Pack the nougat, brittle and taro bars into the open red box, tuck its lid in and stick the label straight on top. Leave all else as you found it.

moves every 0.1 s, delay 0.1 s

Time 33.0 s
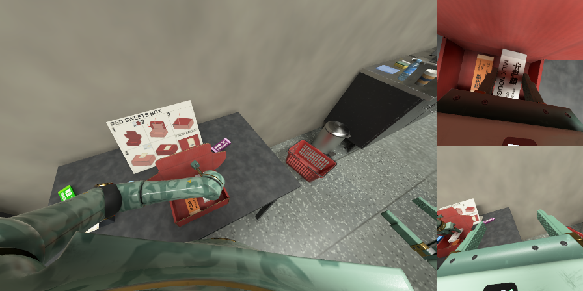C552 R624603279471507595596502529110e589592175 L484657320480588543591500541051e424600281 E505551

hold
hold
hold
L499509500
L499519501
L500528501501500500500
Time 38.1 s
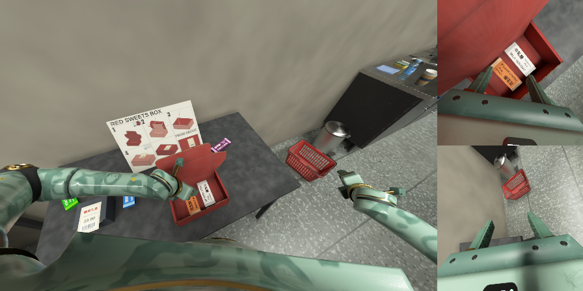C552 R630642315545572552531542415072e623586222 L469647310522591534584500446072e387575281 E505551

R493530513480525509500 L492496497501511499500
R494527510481523508500 L496498498
R495524507483521507500
R496520504485519505500 L500500500500500500500
R496517502488515503500 L500500500
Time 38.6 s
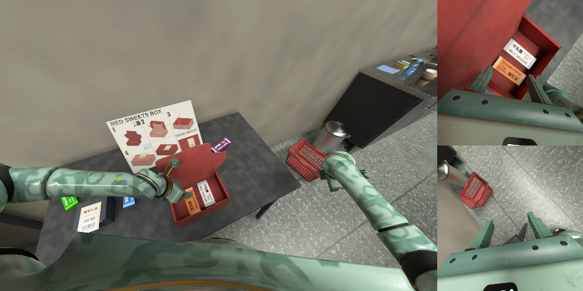C552 R627657321545589505487512402072e605599249 L466646309527591532576500435072e384571279 E505551

R497514500492510502500
R499511498495506501500
hold
R501502499
hold
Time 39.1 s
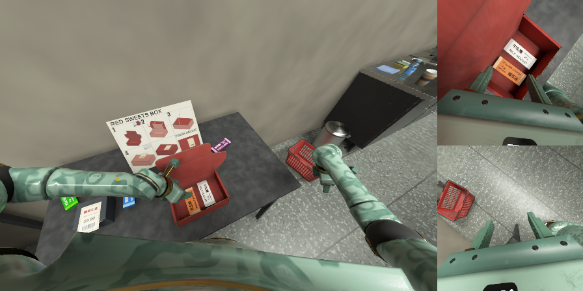C552 R627663321542590488473500404072e600599256 L466646309527591532576500435072e384571279 E505551

hold
B500500501
B500499507
B500497516
B500495525
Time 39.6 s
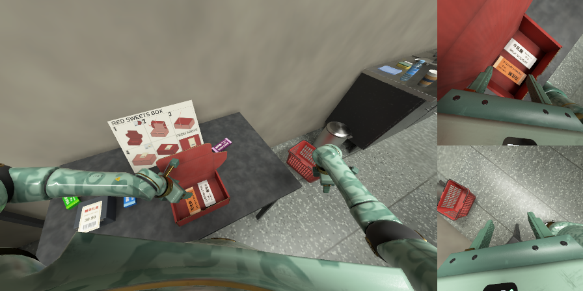C552 R627663321542590489473500404072e600599256 L466646309527591532576500435072e384571279 E505551

B500493534
B500491543
B500489552
B500488559
B500487565
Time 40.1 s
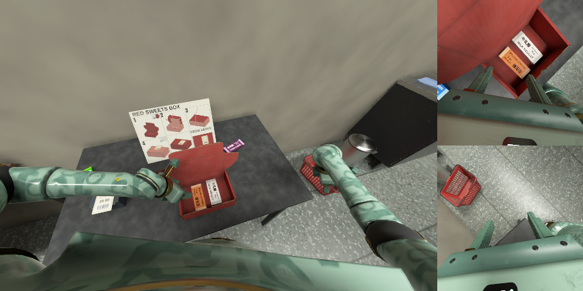C552 R627663321542590489473500404072e600599256 L466646309527591532576500435072e384571279 E505551

B501486571
B501485576
B500484579
B500483582
B501483583
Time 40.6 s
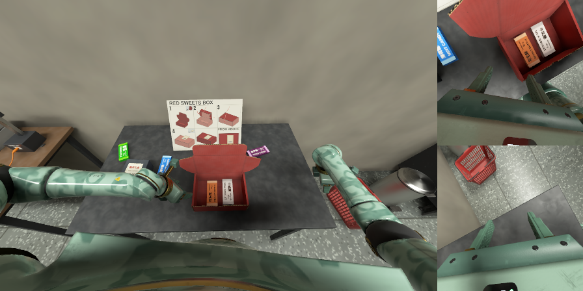C552 R627663321542590489473500404072e600599256 L466646309527591532576500435072e384571279 E505551

B501483583
B501484583
B501484581
B500485577
B500485572
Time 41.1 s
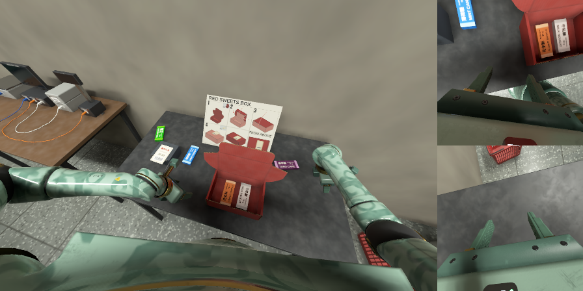C552 R627663321542590489473500404072e600599256 L466646309527591532576500435072e384571279 E505551

B500486567
B500488561
B500489554
B500491546
B500493538
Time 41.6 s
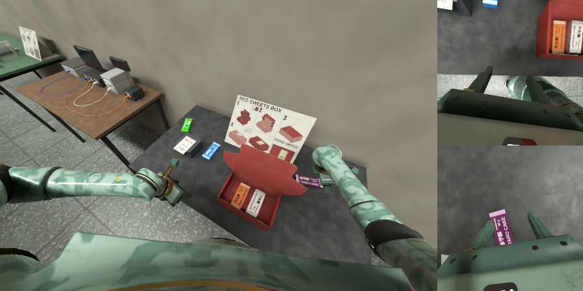C552 R627663321542590489473500404072e600599256 L466646309527591532576500435072e384571279 E505551

B500494528
B500496519
B500498509
hold
hold
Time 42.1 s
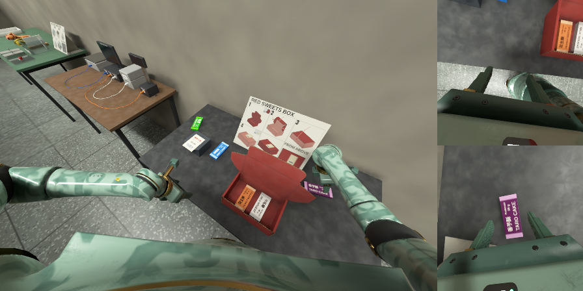C552 R627663321542590489473500404072e600599256 L466646309527591532576500435072e384571279 E505551

R504510500500501500500
R509521500
R510529501500501500500
R509532500500501500500
R506527500
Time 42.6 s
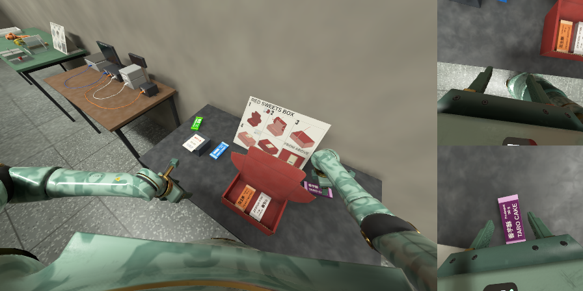C552 R631675321542590487471499404072e597597262 L466646309527591532576500435072e384571279 E505551

R503520500
R501513500
R500508500
R500503500
hold
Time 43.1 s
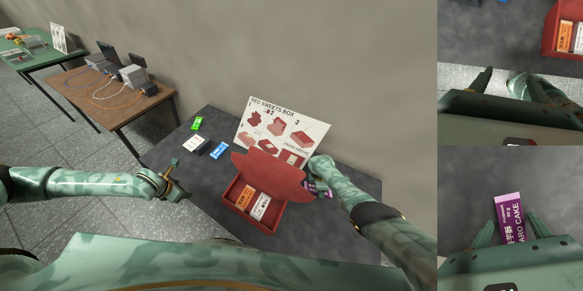C552 R632681321542590487471500404072e594596267 L466646309527591532576500435072e384571279 E505551

hold
R500500500
hold
hold
R500499500500500500470
hold
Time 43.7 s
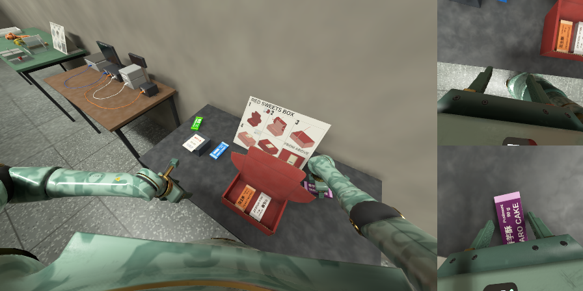C552 R632681321542590487471500404067e594596267 L466646309527591532576500435072e384571279 E505551

R500500500
hold
R499498500
R499490500
R500480499500500501500
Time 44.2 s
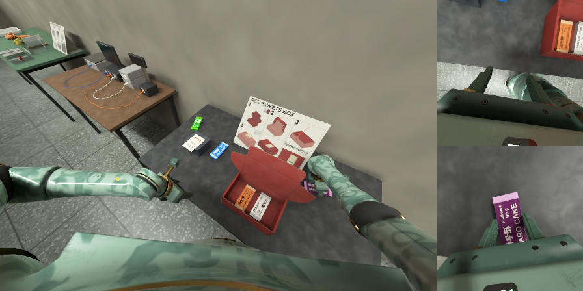C552 R631680321542590488471500404051e595596265 L466646309527591532576500435072e384571279 E505551

R500471495500497502500
R497465488499494503500
R491464476499489504500
R486466465499486505500
R480470456499484505500
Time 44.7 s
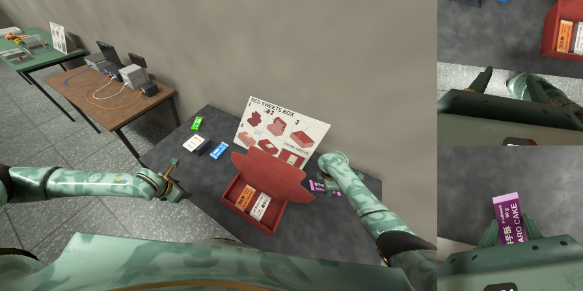C552 R627663312538592494486499401051e606599244 L466646309527591532576500435072e384571279 E505551

R476474451498484505500
R471478450498483504500
R467481452499483504500
R461484455500483503500
R455487459500482502500
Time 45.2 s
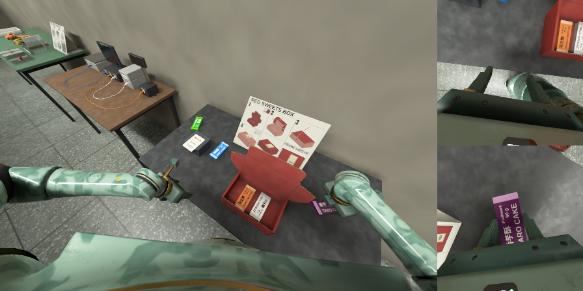C552 R611651287532595505518499402051e616593216 L466646309527591532576500435072e384571279 E505551

R448492468500482502500
R443496478501482501500
R440500494501481500500
R440503510502481499500
R443505524503481499500
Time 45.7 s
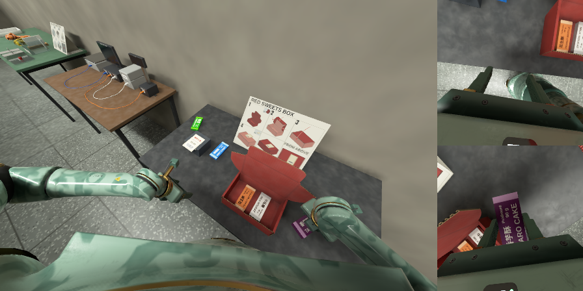C552 R581650280529594517550500413051e609599213 L466646309527591532576500435072e384571279 E505551

R447507532503481498500
R453508536503482497500
R459508537504483497500
R468507534503485497500
R476507530503488498500
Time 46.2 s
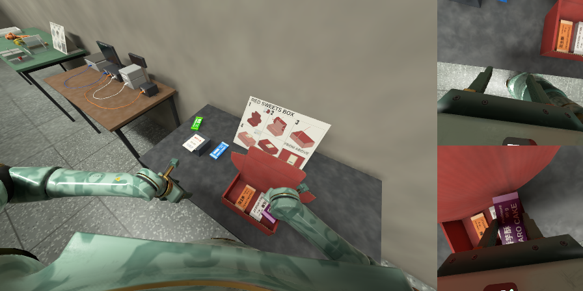C552 R558654298527591530574500433051e595609231 L466646309527591532576500435072e384571279 E505551

R484508522502491498500
R490508514502493499500
R496505506
hold
R501500500500500500500
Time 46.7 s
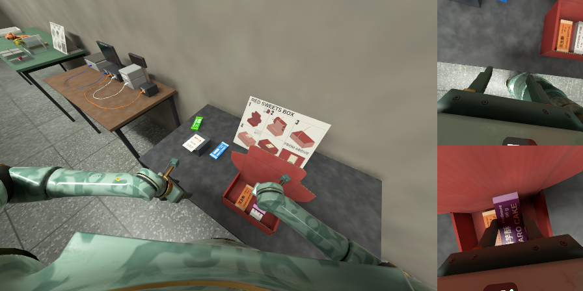C552 R553657305525590535581501441051e593609237 L466646309527591532576500435072e384571279 E505551

hold
R500501500
R500510497500499499500
R500520494500498499500
R500530495
R500534497
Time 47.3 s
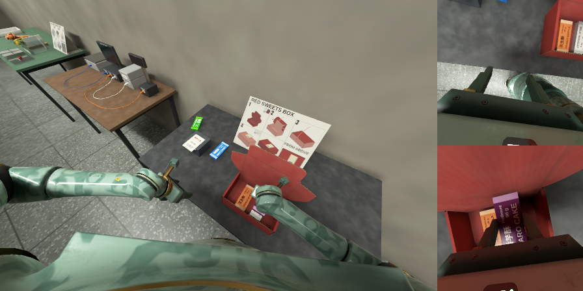C552 R553663303526590536582499443051e593609237 L466646309527591532576500435072e384571279 E505551

R500530499
R499523499
R499514499
R500507500
R500503500
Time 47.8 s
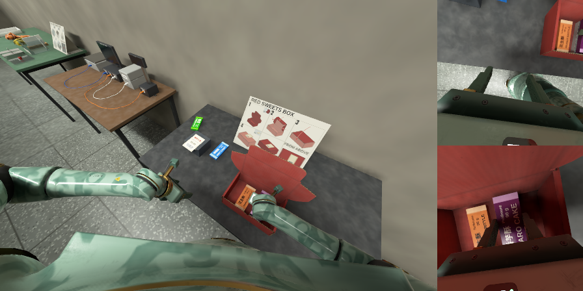C552 R553676303526590536582499443051e592609238 L466646309527591532576500435072e384571279 E505551

hold
hold
hold
R500499499500500500521
R500497499 L500499500500499500500
R499491498 L501495503498493499500
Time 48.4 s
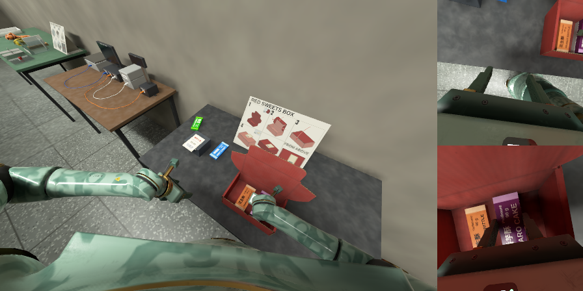C552 R553676303526590536582499443070e592609238 L466646309527591532576500435072e384571279 E505551

R499484498 L503491506495487498500
R498476497 L505487509493480497500
R498469497500501501500 L506484512492475497500
R498462496502506507500 L506481514490470496500
R499458497504512514500 L507479516489466495500
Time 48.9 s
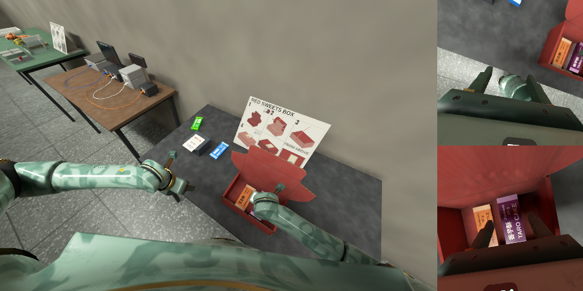C552 R552664302524590536581502442072e594609234 L468640313521593530593490464072e388571283 E505551

R503457500505516518500 L507478516488464495500
R507460502504517519500 L508479515488466495500
R509466504501515517500 L507482512490470496500
R508471505500512513500 L505486510492475497500
R506477505499510510500 L503489508494481498500
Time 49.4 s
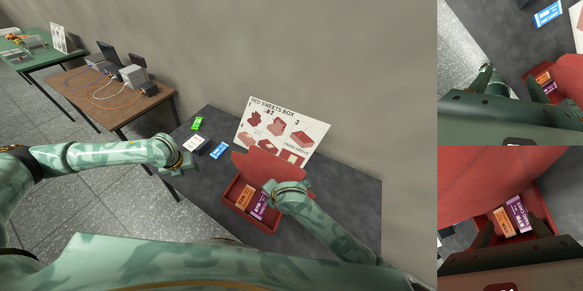C552 R554644302505593537558527423072e599607229 L472629321515597521594480526072e394569291 E505551

R504483504499507508500 L503492505495486498500
R502490502499504504500e497501501 L501496502497492499500
R501496501e496502500 L500498501
hold
hold
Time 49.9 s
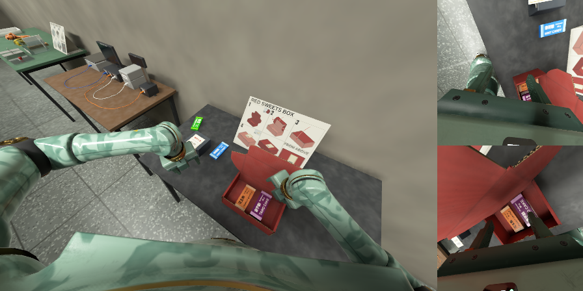C552 R556638304500593536549531418072e598607230 L473626323513598517588480543072e396568293 E505551

hold
hold
L500500499
hold
L500500499
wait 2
B500501497
B501504487
B501509473
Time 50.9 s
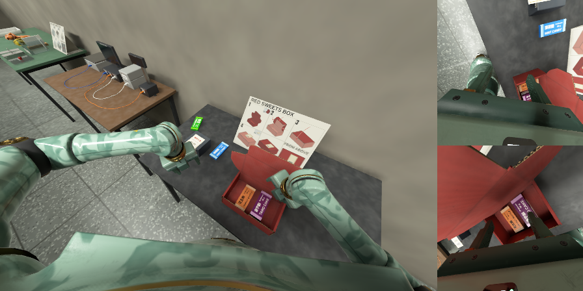C552 R556638304500593536549531418072e598607229 L473626323513598518588480543072e396568294 E505551

B502515458
B503519446
B504522436
R500500500 B504524430
B505525426
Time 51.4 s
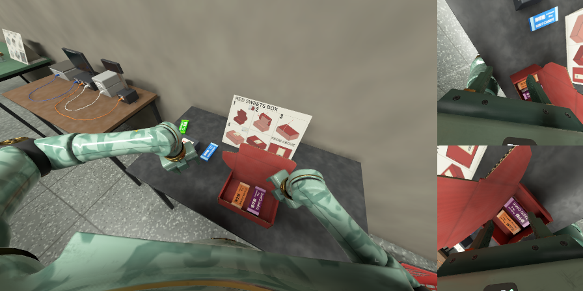C552 R556638304500593536549531418072e597607227 L473626323513598518588480543072e396568296 E505551

B505525426
B504524429
B503522436
B503519445
B503514457
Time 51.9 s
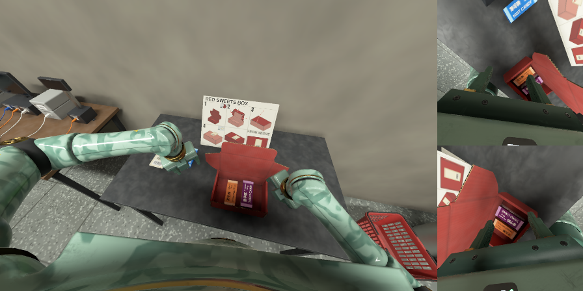C552 R556638304500593536549531418072e598607228 L473627323513598517588480543072e396568295 E505551

B502510471
B501505486
hold
hold
hold
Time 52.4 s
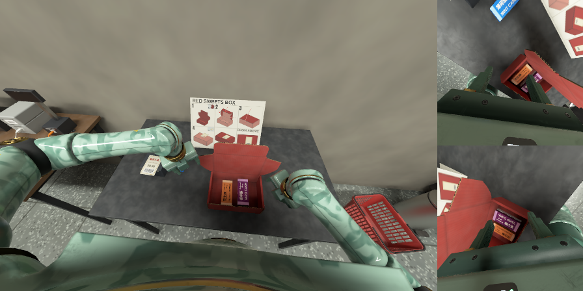C552 R556638304500593536549531418072e599607230 L473626323513598517588480543072e396568293 E505551

hold
R500493505499503503500 L502499505498494499500
R500486511497507506500 L505498510496487498500
R501482517495510509500 L508498515493481497500
R503482521494511510500 L509499518492477497500
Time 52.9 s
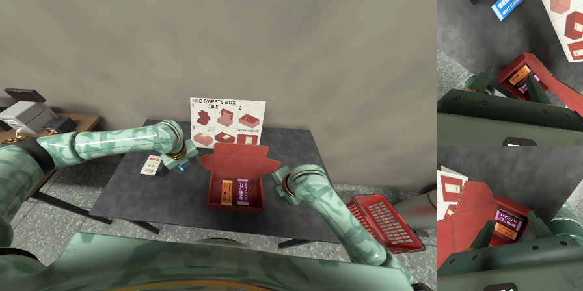C552 R556634307497594533541531415072e596608235 L474626326513598515582481554072e398568296 E505551

R505483527492514510500 L511499521491473496500
R507484532489516511500 L512499523489469495500
R510488534486517511500 L512500522489468495500
R511493533485516509500 L512501521490469496500
R511498529486515507500e497485535 L510502516491473496500
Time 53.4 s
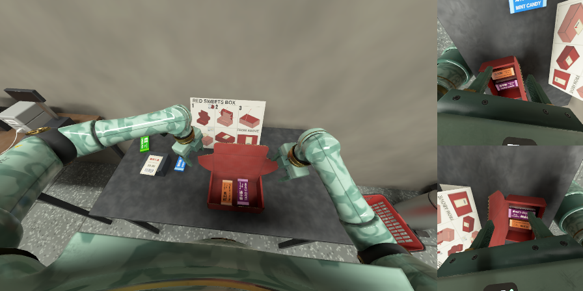C552 R560627322486598517511518402072e595602255 L480626337516599503541490591072e408567302 E505551

R510501523488513506500 L507502511492478496500
R507503515491510504500 L504502506495484497500
R504505508494506502500 L502503503497490499500
R501504503497503501500 L501503500499495500500
hold
